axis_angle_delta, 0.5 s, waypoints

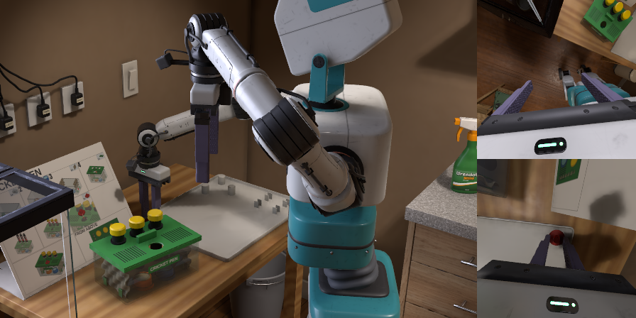R 554 -402 39, 0 0 -100, 85 -53 0, 34. L 300 220 500, 0 0 -100, 0 -100 0, 128. Base. Camera 135 1491 1063, 8 -91 -40, -100 -9 2

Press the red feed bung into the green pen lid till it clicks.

right position: 0.0 0.1 -0.9; rotation: -0.16 -0.98 0.14 0.2; gripper: 0.0
left position: 0.0 0.0 0.0
